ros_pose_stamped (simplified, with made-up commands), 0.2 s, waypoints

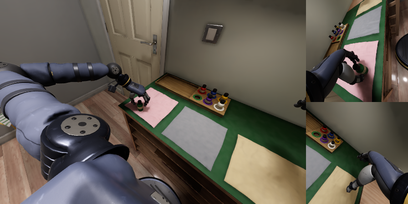R 520 -150 256, 0 0 -100, 100 10 0, 96, tips 15 -12 123, 21 106 124, 4 106 125, -13 107 122, -28 104 102. L 363 388 57, 0 0 -100, -63 78 0, 48, tips 15 -15 124, 24 -78 125, 7 -79 126, -10 -41 66, -21 -39 60. Base. Camera 110 54 489, 52 47 -72, 67 -74 0
right_pose: {position: {x: 0.5201, y: -0.1496, z: 0.2562}, orientation: {x: 0.672, y: 0.741, z: -0.001, w: 0.001}}
right_gripper: {position: 0.0960}
right_thumb: {thumb_x: 0.0149, thumb_y: -0.0120, thumb_z: 0.1231}
right_index: {index_x: 0.0211, index_y: 0.1056, index_z: 0.1242}
right_middle: {middle_x: 0.0039, middle_y: 0.1063, middle_z: 0.1253}
right_ring: {ring_x: -0.0125, ring_y: 0.1067, ring_z: 0.1216}
right_little: {little_x: -0.0282, little_y: 0.1044, little_z: 0.1022}
left_pose: {position: {x: 0.3629, y: 0.3881, z: 0.0572}, orientation: {x: -0.334, y: 0.943, z: -0.001, w: 0.001}}
left_gripper: {position: 0.0481}
left_thumb: {thumb_x: 0.0154, thumb_y: -0.0153, thumb_z: 0.1244}
left_index: {index_x: 0.0237, index_y: -0.0783, index_z: 0.1252}
left_middle: {middle_x: 0.0067, middle_y: -0.0786, middle_z: 0.1255}
left_ring: {ring_x: -0.0097, ring_y: -0.0405, ring_z: 0.0663}
left_little: {little_x: -0.0211, little_y: -0.0392, little_z: 0.0595}
base: {forward: 0.0000, left: 0.0000, turn_left: 0.000}

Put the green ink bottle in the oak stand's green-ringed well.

right_pose: {position: {x: 0.5201, y: -0.1498, z: 0.2561}, orientation: {x: 0.672, y: 0.740, z: -0.001, w: 0.001}}
left_pose: {position: {x: 0.3622, y: 0.3876, z: 0.0461}, orientation: {x: -0.334, y: 0.942, z: -0.001, w: 0.001}}
left_gripper: {position: 0.0479}
left_thumb: {thumb_x: 0.0154, thumb_y: -0.0151, thumb_z: 0.1244}
left_middle: {middle_x: 0.0069, middle_y: -0.0793, middle_z: 0.1254}
left_ring: {ring_x: -0.0098, ring_y: -0.0406, ring_z: 0.0665}
left_little: {little_x: -0.0215, little_y: -0.0388, little_z: 0.0589}
